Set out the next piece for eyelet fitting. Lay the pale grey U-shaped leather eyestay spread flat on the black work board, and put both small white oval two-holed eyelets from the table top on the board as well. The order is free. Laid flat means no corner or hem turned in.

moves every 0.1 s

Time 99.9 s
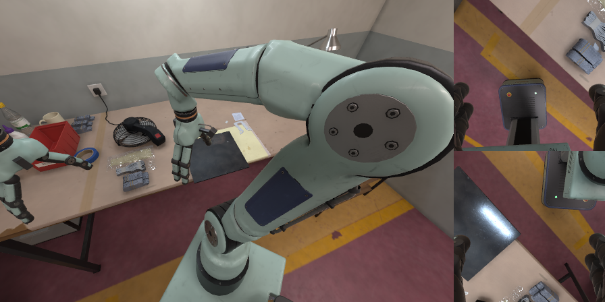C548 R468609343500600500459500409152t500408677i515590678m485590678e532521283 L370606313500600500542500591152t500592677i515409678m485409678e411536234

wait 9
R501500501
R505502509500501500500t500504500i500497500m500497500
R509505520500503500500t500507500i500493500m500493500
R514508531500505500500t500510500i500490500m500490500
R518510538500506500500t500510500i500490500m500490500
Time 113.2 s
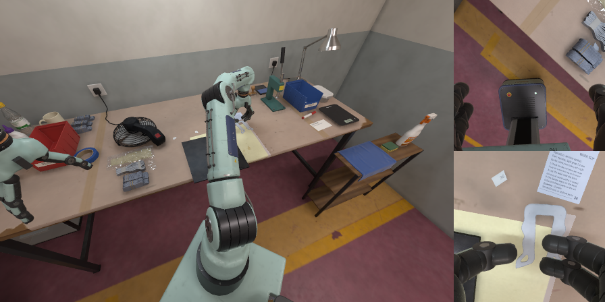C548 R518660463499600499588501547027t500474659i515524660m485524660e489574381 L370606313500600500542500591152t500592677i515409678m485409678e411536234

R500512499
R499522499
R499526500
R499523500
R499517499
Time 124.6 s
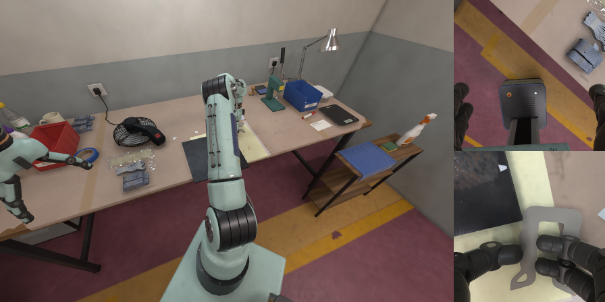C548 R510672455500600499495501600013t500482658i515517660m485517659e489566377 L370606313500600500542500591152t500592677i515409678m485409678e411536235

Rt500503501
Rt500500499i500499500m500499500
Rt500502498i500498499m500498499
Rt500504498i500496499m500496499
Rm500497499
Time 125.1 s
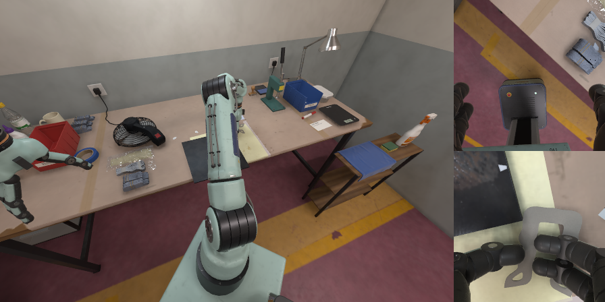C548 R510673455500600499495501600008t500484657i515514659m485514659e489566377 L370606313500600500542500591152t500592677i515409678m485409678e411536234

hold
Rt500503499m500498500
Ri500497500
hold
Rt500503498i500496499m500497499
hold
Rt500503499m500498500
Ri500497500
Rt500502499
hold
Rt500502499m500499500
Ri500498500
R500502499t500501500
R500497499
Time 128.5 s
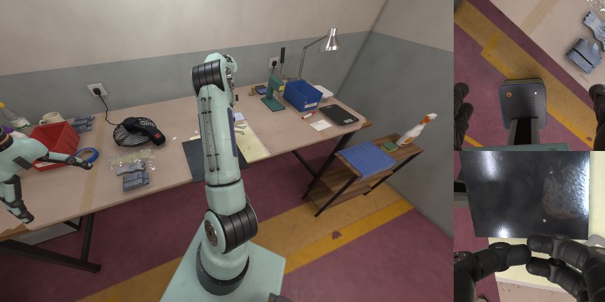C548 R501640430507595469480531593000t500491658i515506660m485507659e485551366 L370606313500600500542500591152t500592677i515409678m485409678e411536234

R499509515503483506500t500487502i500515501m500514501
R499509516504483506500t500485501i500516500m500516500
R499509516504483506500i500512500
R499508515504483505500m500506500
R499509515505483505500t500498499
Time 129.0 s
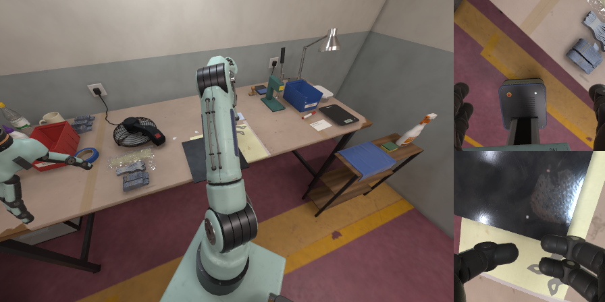C548 R500645438506597477449523583026t500475659i515523660m485523660e487554369 L370606313500600500542500591152t500592677i515409678m485409678e411536234

R500509515505483505500
R500509515505483504500
R499509515505483504500
R499509515505483503500
R500509515505483503500
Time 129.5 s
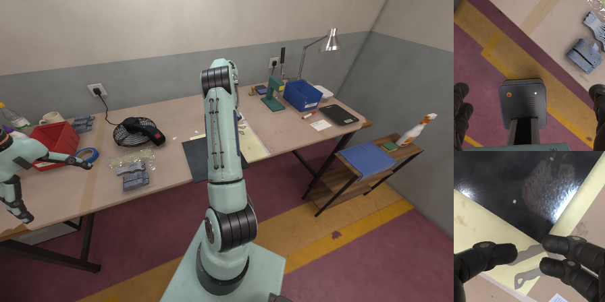C548 R500650447504599487424512564027t500474658i515524660m485524660e490557371 L370606313500600500542500591152t500592677i515409678m485409678e411536234

R499510516504483503500
R499511516504483503500
R499512517505482502500
R500513517505483502500
R500515517505484502500
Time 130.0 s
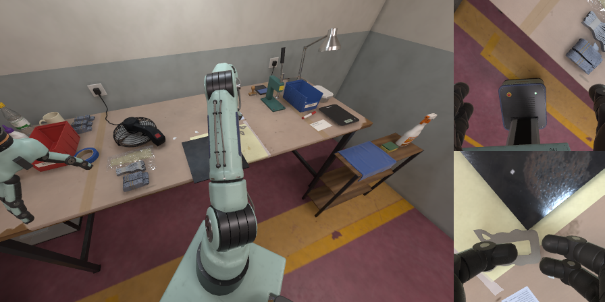C548 R500657456503600495407504537027t500474658i515524660m485524660e492561374 L370606313500600500542500591152t500592677i515409678m485409678e411536234

R499516517505486501500
R500511511503491500500
hold
hold
hold
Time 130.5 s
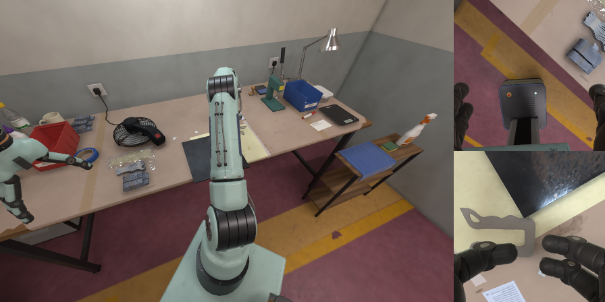C548 R500661461502600499403502524027t500474658i515524660m485524660e493565377 L370606313500600500542500591152t500592677i515409678m485409678e411536234

hold
hold
R500510500500499500500
R501521500500498500500
R501525499500497500500
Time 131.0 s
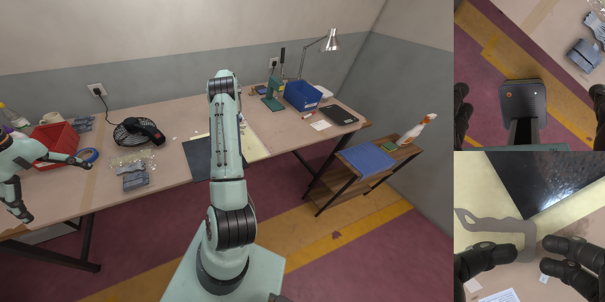C548 R500667461502600499403502522027t500474658i515524660m485524660e493566377 L370606313500600500542500591152t500592677i515409678m485409678e411536234

R501521499
R500516499
R500512500
R500506500
R501504500
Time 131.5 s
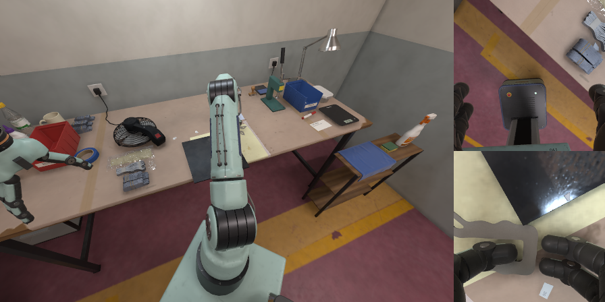C548 R500673461502600500402502521026t500474658i515523659m485523659e493569379 L370606313500600500542500591152t500592677i515409678m485409678e411536235

R501504500500500500500
Rm500502501
Rt500503500i500500501m500500501
Rt500506500i500496501m500496501
Rt500508501i500492501m500492501
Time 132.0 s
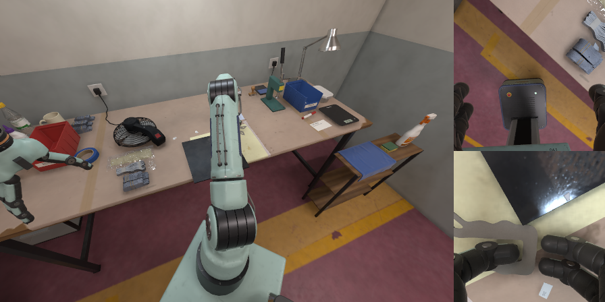C548 R500673461501600500402501521021t500478658i515522659m485521659e493569379 L370606313500600500542500591152t500592677i515409678m485409678e411536235

Rt500504501i500491501m500496501
Rt500502501i500496501m500496501
Rt500502500i500497500m500496500
hold
Rt500503500
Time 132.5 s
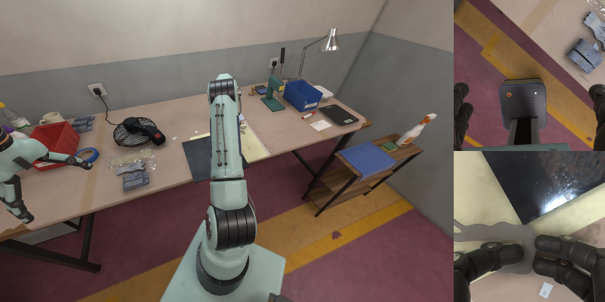C548 R500673461502600500402502521010t500482658i515515659m485515659e493569379 L370606313500600500542500591152t500592677i515409678m485409678e411536235

Rt500500499m500499500
Rt500502499i500497500m500498500
Rt500503498i500496499m500497499
hold
Rt500504499
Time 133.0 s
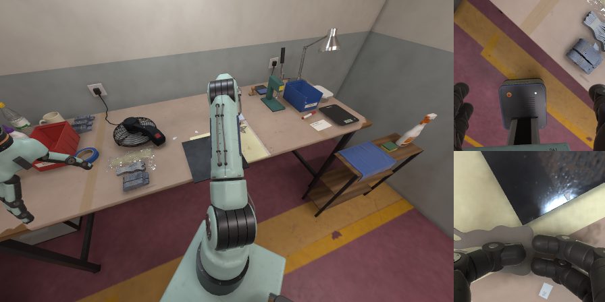C548 R500673461502600500402501521005t500485657i515512658m485513658e493569379 L370606313500600500542500591152t500592677i515409678m485409678e411536235

Ri500498500m500498500
Rm500498500
Ri500498500m500498500
Rm500498500
Ri500499501m500499501
R501499499t500500501i500500501m500500501
R501495499
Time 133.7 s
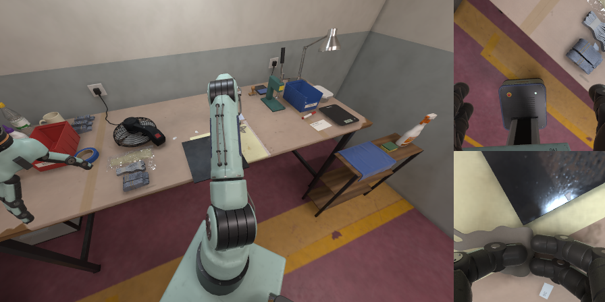C548 R500673461502600500402502521002t500486657i515511659m485511659e493569379 L370606313500600500542500591152t500592677i515409678m485409678e411536234

R500492500i500500501
R500490500
R500490500
R500490500
R500493500
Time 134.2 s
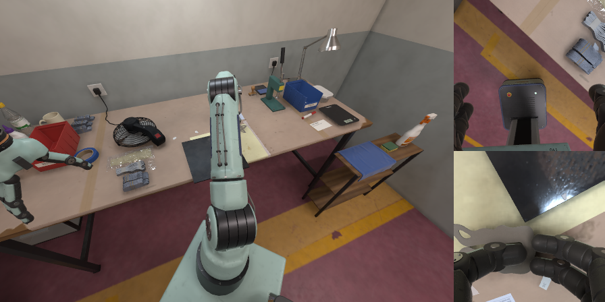C548 R500668460502600500402502521003t500486658i515511660m485511659e493567378 L370606313500600500542500591152t500592677i515409678m485409678e411536234

hold
Rt500500501
hold
Rm500500501
Rt500501499
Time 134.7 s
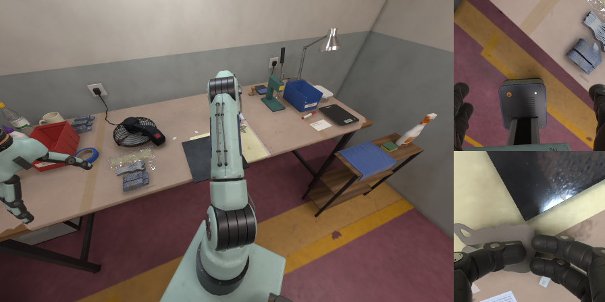C548 R500667461502600500402502521004t500485659i515511660m485512660e493567378 L370606313500600500542500591152t500592677i515409678m485409678e411536234

hold
Rt500500499i500503500m500502500
Rt500499500
Rt500497500i500504500m500504500
Rt500494500i500506500m500506500
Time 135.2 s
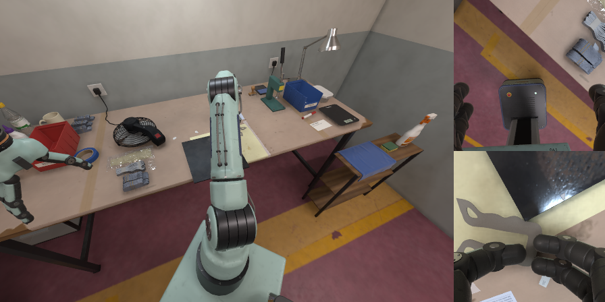C548 R500667461502600500402502521008t500484658i515514660m485514660e493567378 L370606313500600500542500591152t500592677i515409678m485409678e411536234

Rt500491500i500509500m500509500
Rt500492500i500509500m500508500
hold
Rm500503500
hold
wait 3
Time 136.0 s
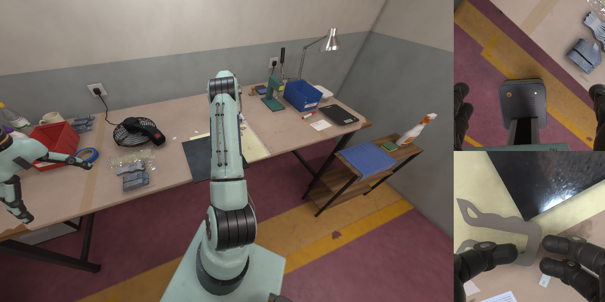C548 R500667461502600500402502521026t500475658i515524660m485524660e493567378 L370606313500600500542500591152t500592677i515409678m485409678e411536234

R499503501500505500500
R499506502500510500500
R499509503500511500500
R499510502500508500500
R500510501500504500500
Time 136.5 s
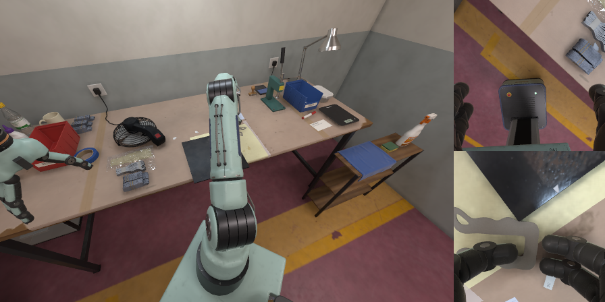C548 R500671461502600499406502534026t500475658i515524660m485524660e492570379 L370606313500600500542500591152t500592677i515409678m485409678e411536234

R500509500
R500506500
Ri500500501
R501504500500500500500
hold
Rt500500501i500501502m500501502
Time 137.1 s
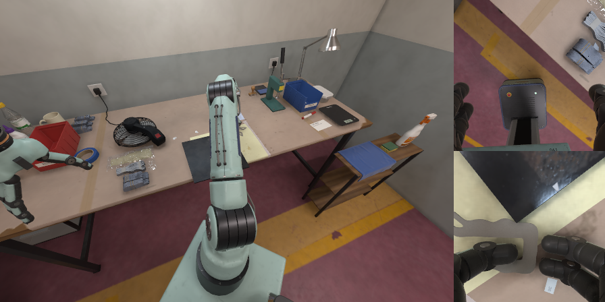C548 R500673462501600500406501535025t500475658i515523659m485523659e492570380 L370606313500600500542500591152t500592677i515409678m485409678e411536235

Rt500502501i500500502m500500502
Rt500505501i500496501m500496501
Rt500505500i500493500
R501504499t500504500i500495500m500495500
Rt500503500i500496500m500495500
Ri500496501
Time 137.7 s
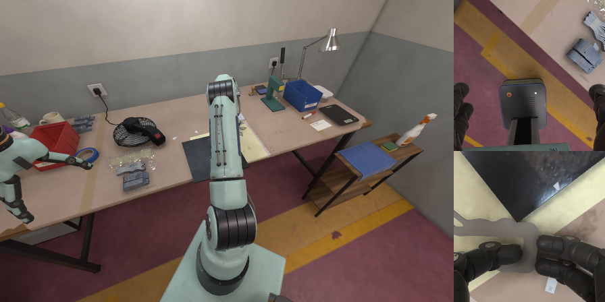C548 R500673462501600500406501535014t500481658i515517659m485517659e492570380 L370606313500600500542500591152t500592677i515409678m485409678e411536235

Rt500503501m500496501
Rt500503501
Rt500499500i500500501m500500501
Rt500501499i500498500m500499500
Rt500503498i500497499m500497499
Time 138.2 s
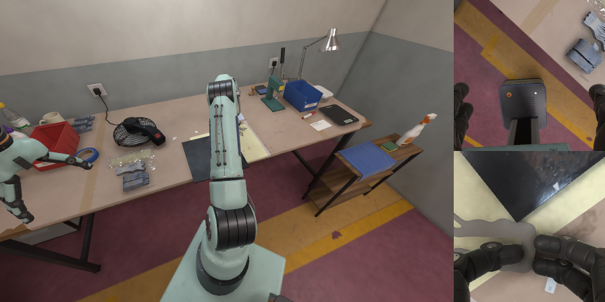C548 R500673462501600500406501535009t500482658i515514659m485514660e492570380 L370606313500600500542500591152t500592677i515409678m485409678e411536235

Rt500505498i500496499m500496499
hold
Ri500497499
R501503499t500502499
Rm500498500
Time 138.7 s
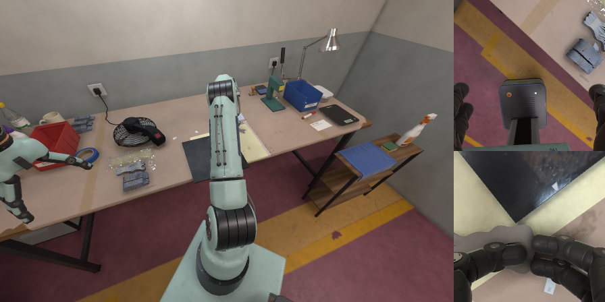C548 R499673462501600500406501535003t500486657i515511658m485511658e492570380 L370606313500600500542500591152t500592677i515409678m485409678e411536235

Rt500501500i500498500m500499500
hold
Rt500500501i500500501m500501501
Rt500498501i500503501m500503501
Rt500497502i500505502m500505502
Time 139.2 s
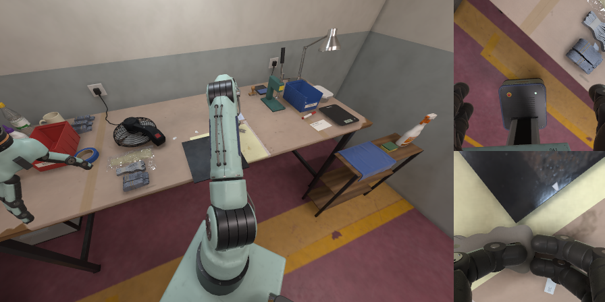C548 R500673462501600500406501535003t500486657i515511658m485512658e492570380 L370606313500600500542500591152t500592677i515409678m485409678e411536235

Rt500496502i500505502
Ri500505502m500505502
R500503500t500497502i500505502
Rt500497502m500504502
Ri500504502
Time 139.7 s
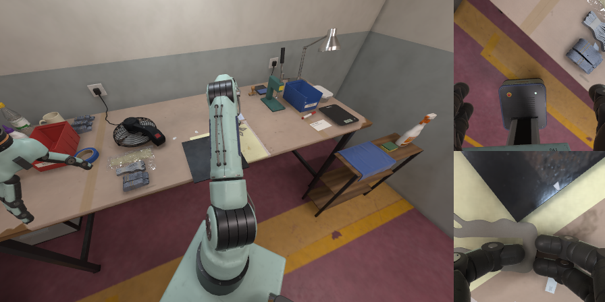C548 R500673462502600500406501535010t500483658i515516659m485516659e492570380 L370606313500600500542500591152t500592677i515409678m485409678e411536235

Ri500503502m500503502
hold
Rt500500501i500501501m500500501
R500502499
R500501499t500501500
Ri500500501
R500501499
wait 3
R500500499
R500499499
R500497500
R500495500i500499500
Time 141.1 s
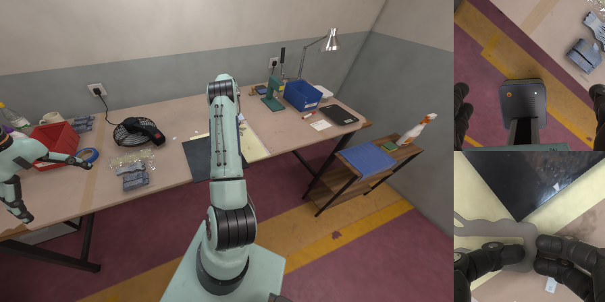C548 R500672462502600499406502535010t500483659i515516660m485516660e492570379 L370606313500600500542500591152t500592677i515409678m485409678e411536234

R500494500i500499499m500499499
R500493500
R500493500
R499493500
R499494499
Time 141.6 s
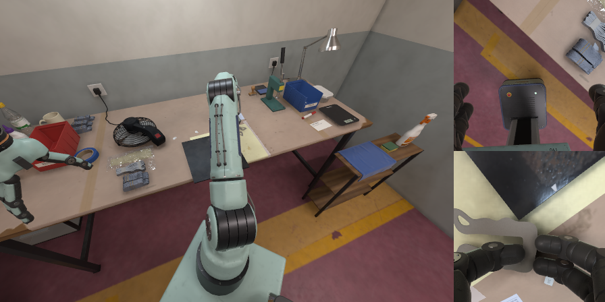C548 R500669462502600499406502535009t500483659i515515660m485515660e492569379 L370606313500600500542500591152t500592677i515409678m485409678e411536234

R500495499
hold
hold
hold
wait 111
R495494493501500502500
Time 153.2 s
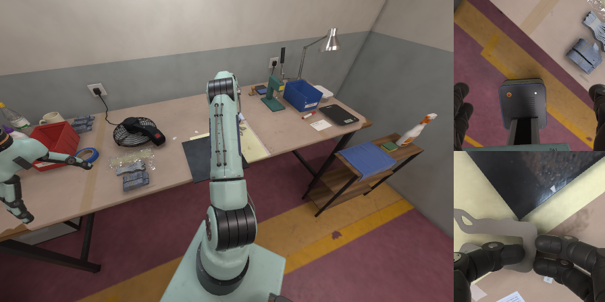C548 R500667462502600499406502535009t500483659i515515660m485515660e493568378 L370606313500600500542500591152t500592677i515409678m485409678e411536234

R490489486502500505500
R487484480503500507500
R486483478503500508500
R484482475503500511500e510467475
R482480473504500514500
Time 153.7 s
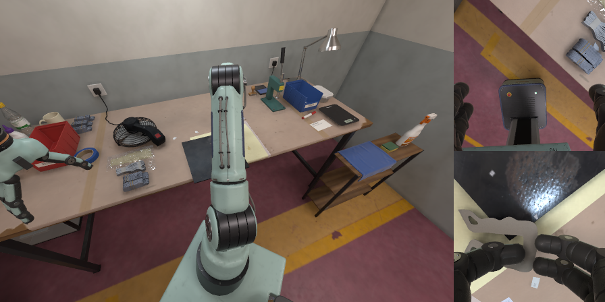C548 R493660452488599505407487535009t500483659i515515660m485515660e496553368 L370606313500600500542500591152t500592677i515409678m485409678e411536234

R481478470506500517500
R481478469506500518500
R481478469506500519500
R481479469506500519500
R481481468506500519500
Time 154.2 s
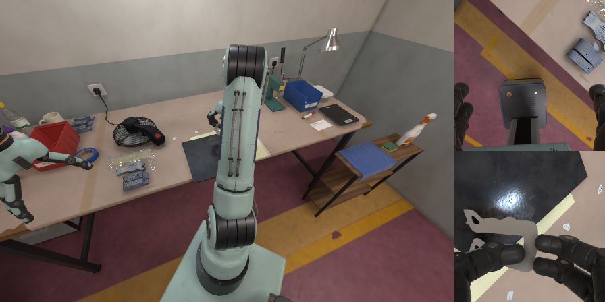C548 R481648436458589516416455532009t500483659i515515660m485515660e507536351 L370606313500600500542500591152t500592677i515409678m485409678e411536234

R482485466506499519500
R483490465506499519500
R484494464506500519500
R484498463507500519500
R485501463507500519500
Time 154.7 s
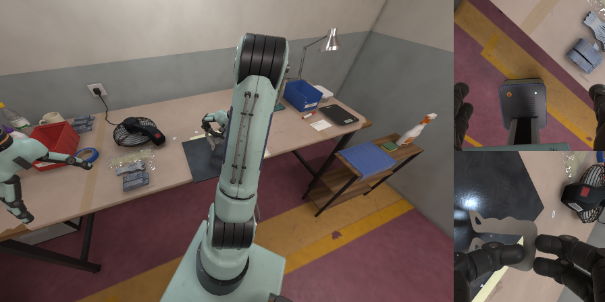C548 R471643417432568526436427524009t500484658i515515660m485515660e513530340 L370606313500600500542500591152t500592677i515409678m485409678e411536235

R488509469505500516500t500501500
R492516477504499512500
R500519486502499506500i500499500m500499500
R507518492500499501500
R514515494499500497500e510506505
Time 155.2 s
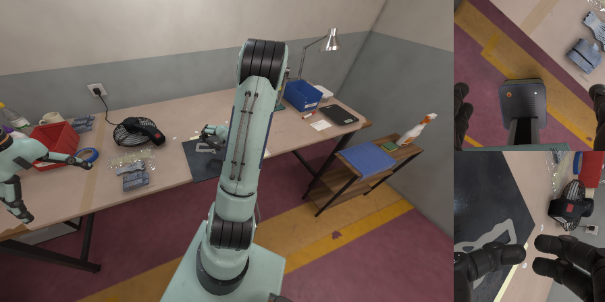C548 R469650407421554530450416519008t500484658i515515660m485515660e515534345 L370606313500600500542500591152t500592677i515409678m485409678e411536234

R520514492498500495500
R526512491498500494500
R526510490497499493500
R525509491496500491500
R524509491496500490500
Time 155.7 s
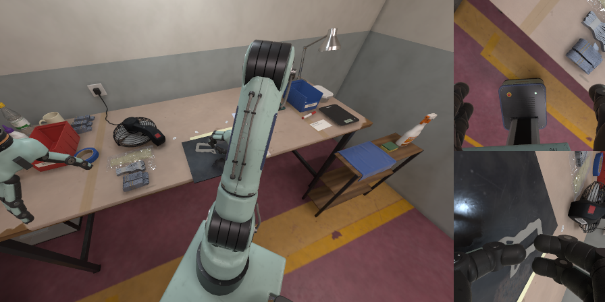C548 R481656402428564527440423523007t500484658i515514659m485514659e518533344 L370606313500600500542500591152t500592677i515409678m485409678e411536234

R522508491496500490500
R521507493496500490500
R514505495497500492500
R506502498
hold
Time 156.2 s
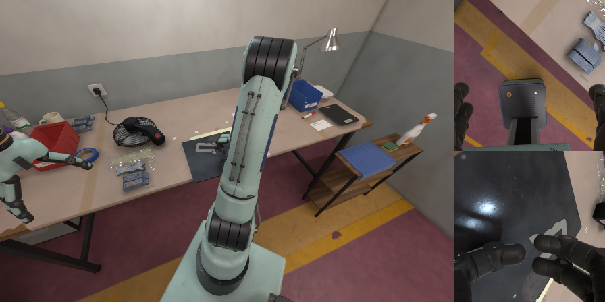C548 R490660399437574524430433526007t500485658i515514659m485514659e518531341 L370606313500600500542500591152t500592677i515409678m485409678e411536234

hold
R499499500t500499500i500501500m500501500
R495497501496504498500t500495500i500504500m500504500
R491496502491509497500t500492500i500508500m500508500
R488494503488511496500t500491500i500509500m500509500
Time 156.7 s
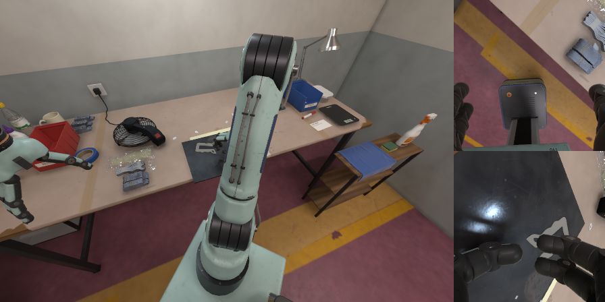C548 R488659399441578522431438538018t500479659i515519659m485519659e516530339 L370606313500600500542500591152t500592677i515409678m485409678e411536235

R488494504488511495500i500506501
R489494504489512494500
R489494503489512495500
R489494504490512495500
R489495504491512495500
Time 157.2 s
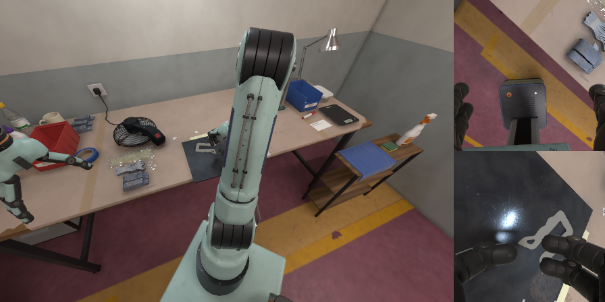C548 R482656401453587517437454563027t500474658i515524660m485524660e513527334 L370606313500600500542500591152t500592677i515409678m485409678e411536234

R489496503491512495500
R489496503491512495500
R490496504492513494500
R489497504492513494500
R489499503492513494500
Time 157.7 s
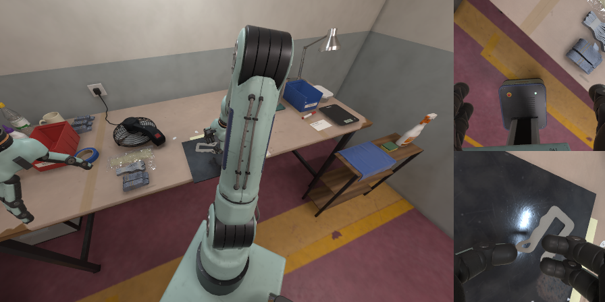C548 R477654403466593512450471581027t500474658i515524660m485524660e511526333 L370606313500600500542500591152t500592677i515409678m485409678e411536234

R489500504492514494500
R489501504492514494500
R488501504493514493500
R488502504494514493500
R489503503494514493500
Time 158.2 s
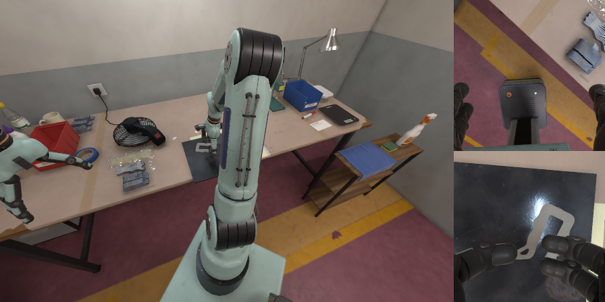C548 R471655405479598507470487595027t500474658i515524660m485524660e508528338 L370606313500600500542500591152t500592677i515409678m485409678e411536234

R489504504495514493500
R489504504495515493500
R488504503495515493500
R489504503495514492500
R489504503496514492500
